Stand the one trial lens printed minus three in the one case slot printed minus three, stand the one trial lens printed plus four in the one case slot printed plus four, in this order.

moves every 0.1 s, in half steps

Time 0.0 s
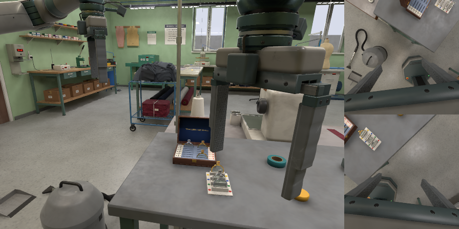C516 R529541318500600500549500413128e501485239 L441520412500600500550500413128e369465456

R498498499 L498498499500500500494
L508500497501502498500
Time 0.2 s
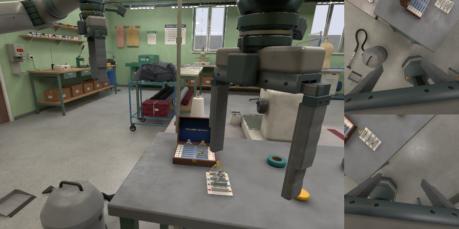C516 R529541318500600500549500413128e501485239 L441520412500600500550500413122e369465456

L525506493501504496486
L554514483501510492500
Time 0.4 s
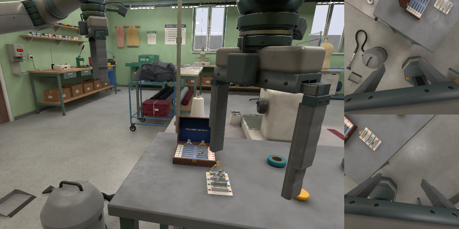C516 R529541319500600500549500413128e501485239 L443520411501600500549500413108e370465456

L588524475503516486485
L617532467503520482500
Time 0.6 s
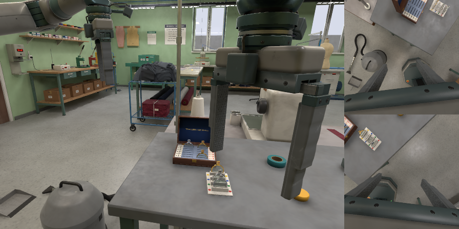C516 R529541319500600500549500413128e501485239 L447522410503600501546499411093e374466455

L634536461505524478484
L643538461505524476500e593526458
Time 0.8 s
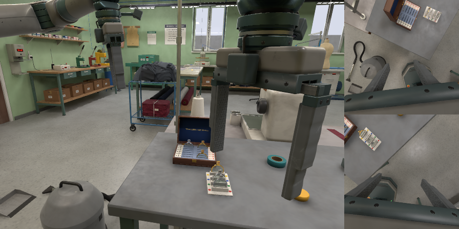C516 R529541318500600500549500413128e501485239 L460525407510600501539497408077e381468452

L646538460505526476485e592526453
L646538460505526476500e589530452
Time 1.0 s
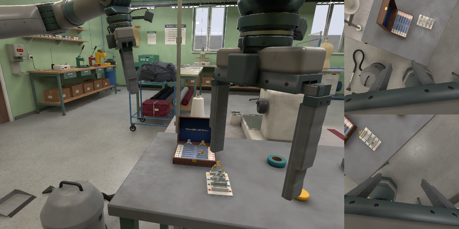C516 R529541318500600500549500413128e501485239 L472528404515599502533497406062e388470449

L646538458505526476484e588532447
L648538458506526474500
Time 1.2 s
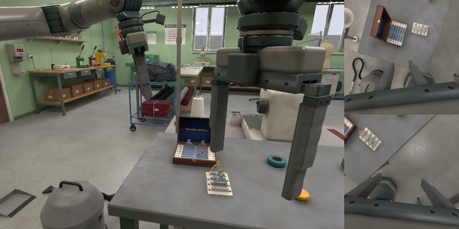C516 R529541318500600500549500413128e501485239 L483531400521598502526496403046e395472445

L648540458506526474478
L648540460506526474500
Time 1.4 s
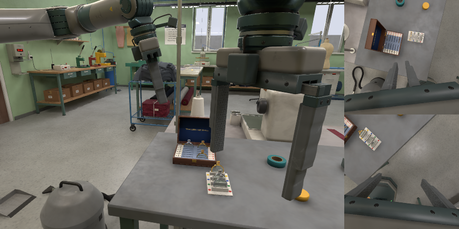C516 R529541318500600500549500413128e501485239 L492534398526597501521496402024e402474440

L646540460506526474490
L643546461504526474500
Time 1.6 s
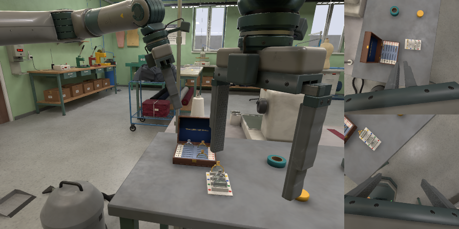C516 R529541318500600500549500413128e501485239 L504537395531595501513496401014e408477436

L639554461504526474500
L629570464503524475500
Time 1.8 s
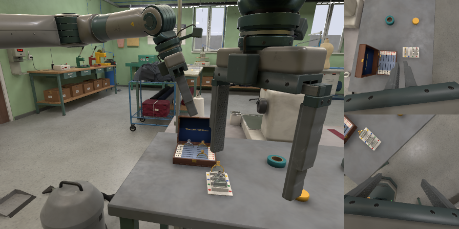C516 R529541318500600500549500413128e501485239 L518542391538592498504497400014e413481431

L614588468505522476500
L592600475504520480500
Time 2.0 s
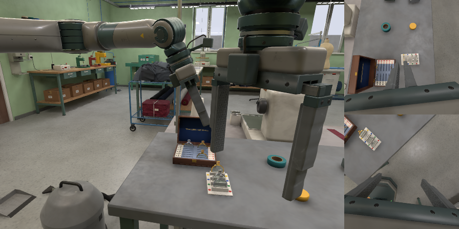C516 R529541318500600500549500413128e501485239 L525547389542591497500497400014e418486425

L570602481505516483500
L548588487503512486500
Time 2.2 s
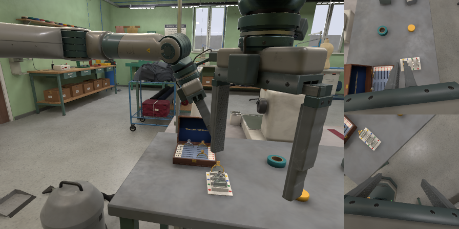C516 R529541318500600500549500413128e501485239 L533557387546588496494499400014e421492422

L532568491503508488500
L519544495
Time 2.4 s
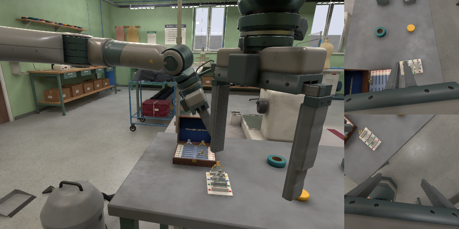C516 R529541318500600500549500413128e501485239 L535563386549587495491500400014e422496420

hold
hold
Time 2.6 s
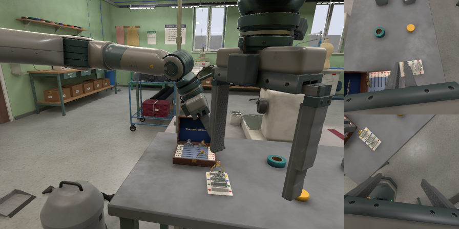C516 R529541318500600500549500413128e501485239 L536565386550587495491500400014e423498419

L498500499
hold
hold
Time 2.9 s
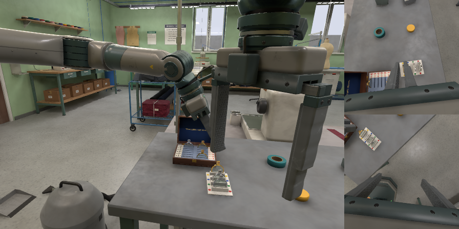C516 R529541318500600500549500413128e500485239 L536565386550587495491500400014e423499419

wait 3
L493496501
hold
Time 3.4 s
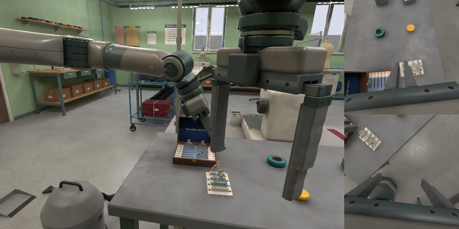C516 R529541318500600500549500413128e500485239 L536565386550587495491500400014e423499419

hold
hold
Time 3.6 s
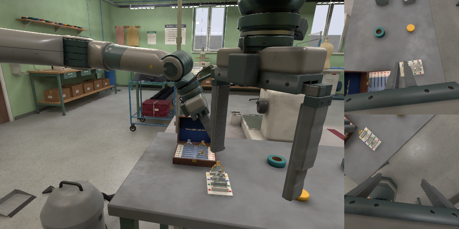C516 R529541318500600500549500413128e501485239 L536565386550587495491500400014e422499419

hold
L496508500
L496520500
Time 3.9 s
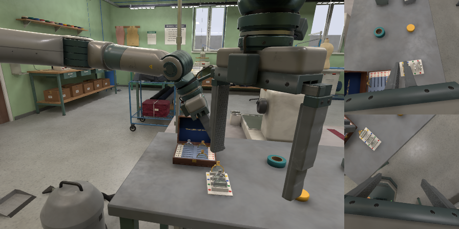C516 R529541318500600500549500413128e501485239 L536565386550587495491500400014e422499419

L496532500
L496538499
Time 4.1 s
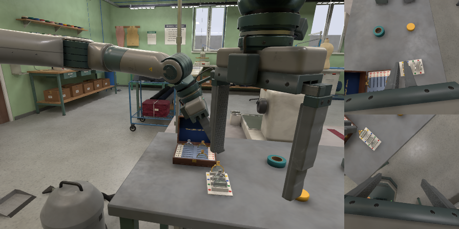C516 R529541318500600500549500413128e501485239 L536567386550587495491500400014e422500419

L496542499
L498542499
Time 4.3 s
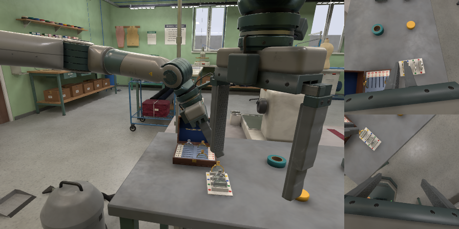C516 R529541318500600500549500413128e501485239 L536571386550587495491500400014e422502419

L498538499
L496534499
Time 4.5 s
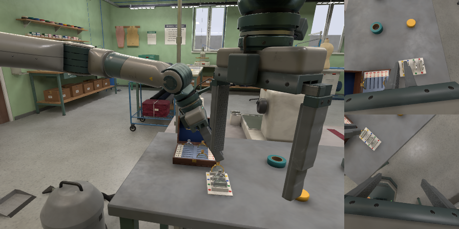C516 R529541318500600500549500413128e501485239 L536574386550587495491500400014e423504418

L496522499
hold
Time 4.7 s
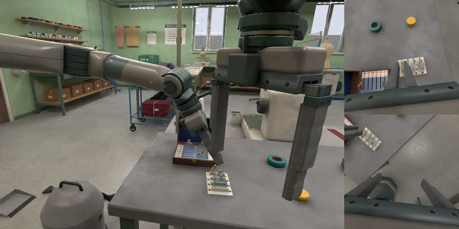C516 R529541318500600500549500413128e501485239 L536577386550587495491500400014e423505418

hold
L496500500500500500486
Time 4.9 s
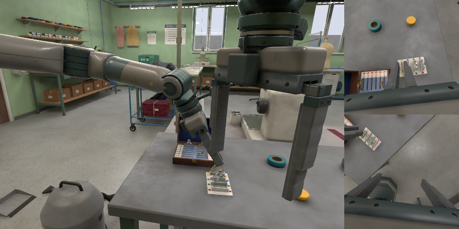C516 R529541318500600500549500413128e501485239 L536577386550587495491500400014e423506418

hold
hold
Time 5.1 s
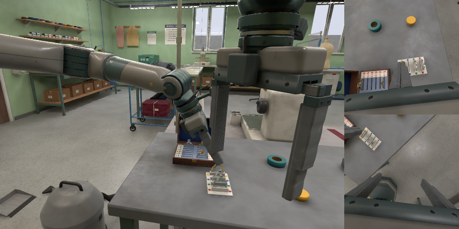C516 R529541318500600500549500413128e501485239 L536577386550587495491500400000e423506418

hold
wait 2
L497486501
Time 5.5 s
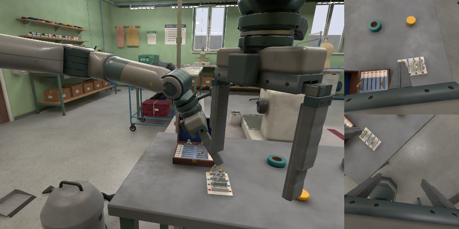C516 R529541318500600500549500413128e501485239 L536577386550587495491500400000e422506418

L497472501
L497448501
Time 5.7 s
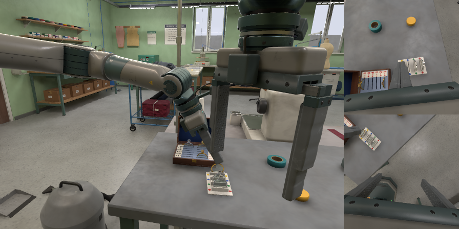C516 R529541318500600500549500413128e501485239 L536575386550587495491500400000e423505418

L495430502
L490414520500502500500
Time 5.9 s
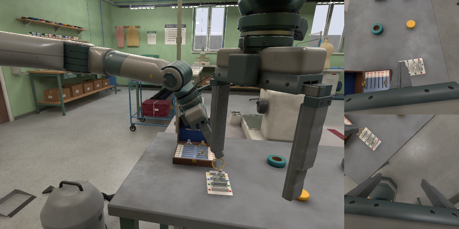C516 R529541318500600500549500413128e501485239 L536570386550587495491500400000e422502419

L483410543
L473432578500504500500
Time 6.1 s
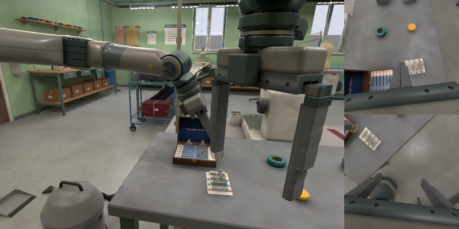C516 R529541318500600500549500413128e501485239 L535563389550587495490500400000e421498421

L463466602500506500500
L460494611500506500500
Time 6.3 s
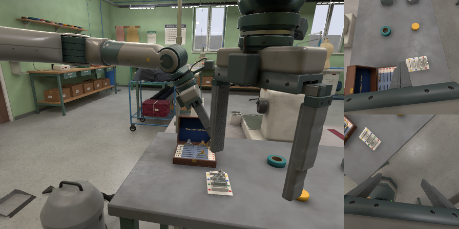C516 R529541318500600500549500413128e501485239 L533561395550587495489500401000e418496426

L463506604498506499500
L470508581
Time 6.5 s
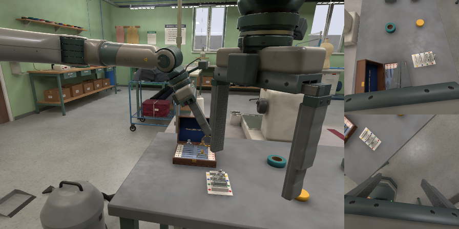C516 R529541318500600500549500413128e501485239 L529561405550587493487500401000e414497430

L479506558500504500500
L486502535
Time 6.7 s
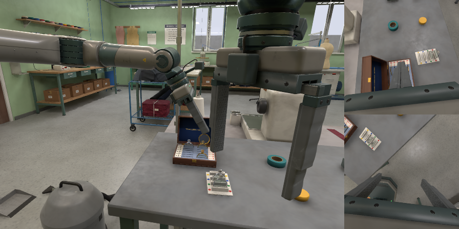C516 R529541318500600500549500413128e500485239 L528562410550586493486500401000e411498433

hold
hold
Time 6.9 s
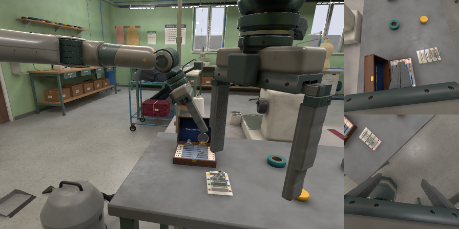C516 R529541318500600500549500413128e500485239 L527562411549587493486500401000e410498434

hold
hold
L496510499
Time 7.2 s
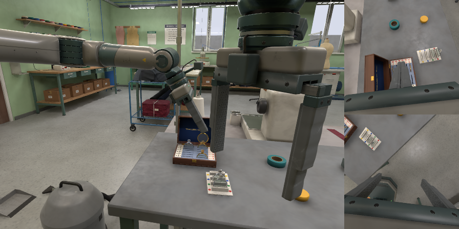C516 R529541318500600500549500413128e500485239 L527562411549587493486500401000e410498434

L496522499
L497536497498500499500
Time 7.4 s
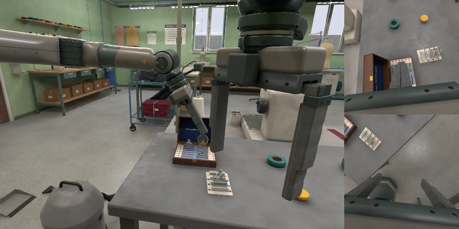C516 R529541318500600500549500413128e500485239 L527563411549587493486500401000e410499434

L499542497
L499540497
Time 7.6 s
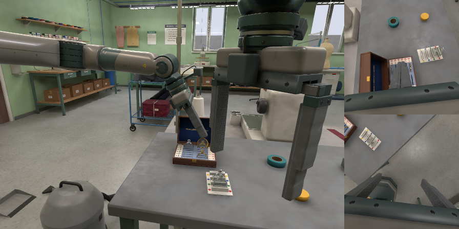C516 R529541318500600500549500413128e500485239 L527568411549587492486499401000e410501434

L499532497
L496522499
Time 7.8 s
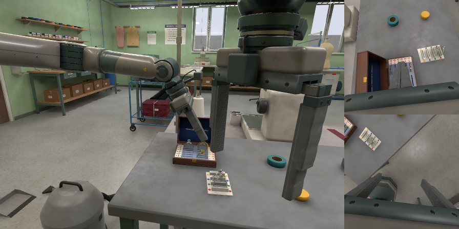C516 R529541318500600500549500413128e500485239 L527570411550587492486499401000e410502433

hold
hold
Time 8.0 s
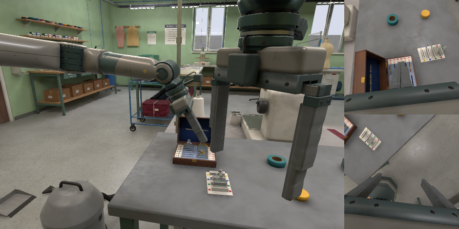C516 R529541318500600500549500413128e500485239 L527572411550587492486499401000e410503433

L497498501
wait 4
L498502499
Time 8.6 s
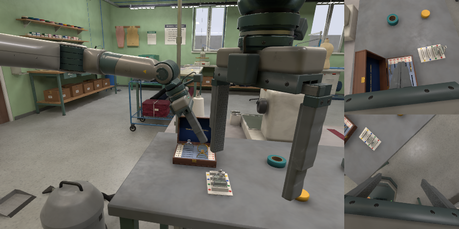C516 R529541318500600500549500413128e500485239 L527572411550586492486499401000e410503433

L498506499500498500500
L498510499
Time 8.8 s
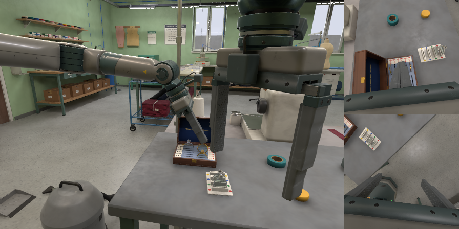C516 R529541318500600500549500413128e500485239 L528572411550586492486499401000e411504433

L496512499
L496512500
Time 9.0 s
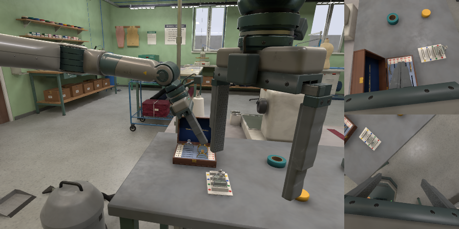C516 R529541318500600500549500413128e500485239 L528573411550587493487499401000e411504432

L496512500
L497512501
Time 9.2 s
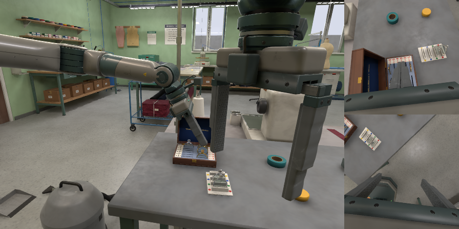C516 R529541318500600500549500413128e500485239 L527574411550587493487499401000e411505432

L497512501
L498512499
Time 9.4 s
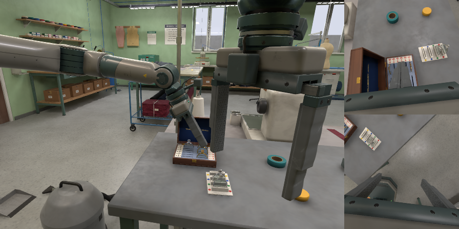C516 R529541318500600500549500413128e500485239 L528575411550587493487499401000e411505432

L496512500
hold
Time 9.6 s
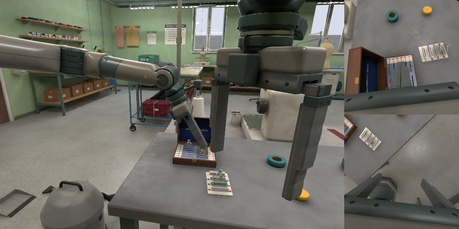C516 R529541318500600500549500413128e500485239 L528576411549587493487499401000e411506432

hold
hold
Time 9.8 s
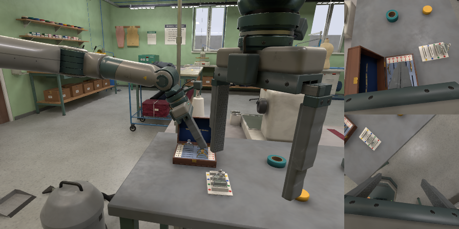C516 R529541318500600500549500413128e500485239 L527577411550587493487499401000e411506432

L498500499500500500514
hold
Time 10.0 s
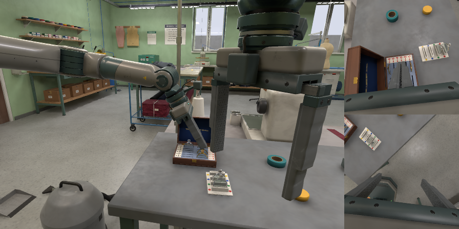C516 R529541318500600500549500413128e500485239 L527577411550587493487499401014e411506432

hold
hold
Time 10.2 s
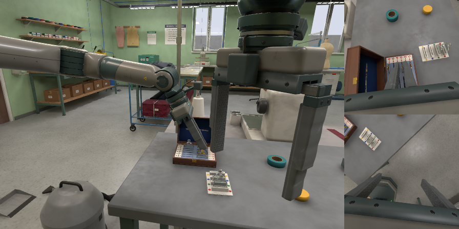C516 R529541318500600500549500413128e500485239 L528577411549587493487499401014e411506432

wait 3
L496482500
L496464499
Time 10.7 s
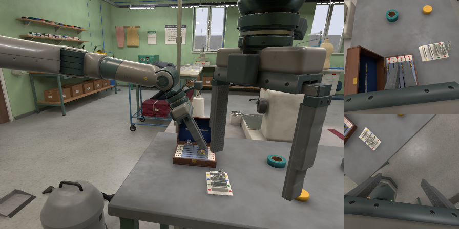C516 R529541318500600500549500413128e500485239 L528577411549587493487499401014e411506432

L497434490
L499418476501498503500
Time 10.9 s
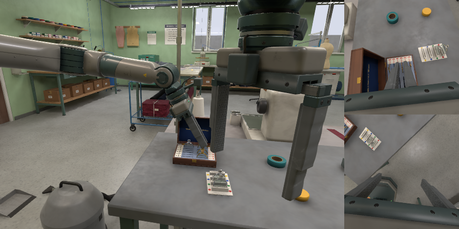C516 R529541318500600500549500413128e500485239 L528573410550587493487499401014e411504433

L503426443502498505500
L510448407501496507500
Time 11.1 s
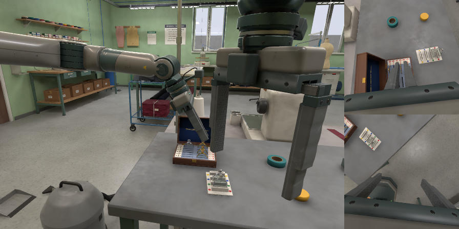C516 R529541318500600500549500413128e500485239 L528567408549587493487500401014e412500432

L514476379503496510500
L515490366502496512500
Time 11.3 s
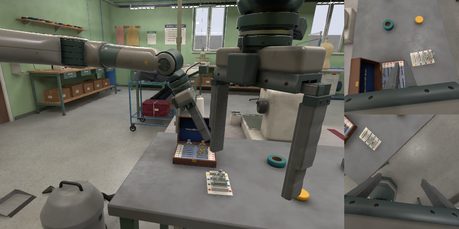C516 R529541318500600500549500413128e500485239 L529564399547588494488500401014e416498428

L516498364502496512500
L514502368502496512500
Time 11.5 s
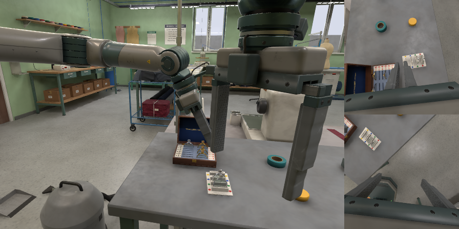C516 R529541318500600500549500413128e501485239 L530564391545589495489500401014e421497422

L511512382
L510520400
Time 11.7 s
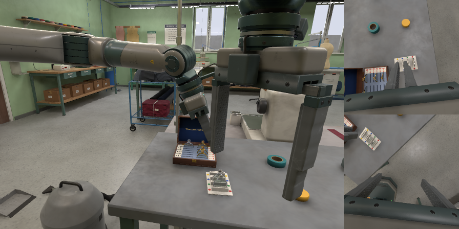C516 R529541318500600500549500413128e501485239 L532565378541591496490500400014e426496415

L507522425
L504520448
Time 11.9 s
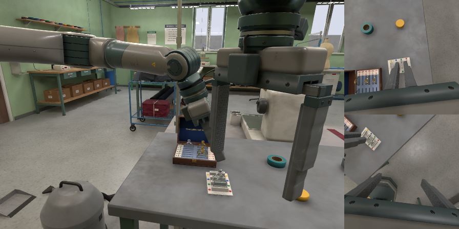C516 R529541318500600500549500413128e501485239 L533567372541591496491500400014e428497410

L501512470500500500500
hold
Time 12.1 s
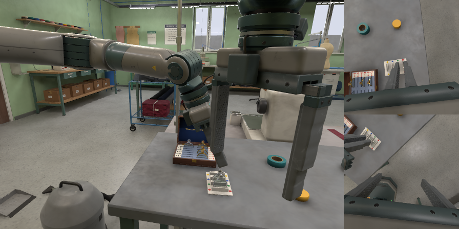C516 R529541318500600500549500413128e501485239 L533568368541591496490500400014e429498408

hold
hold
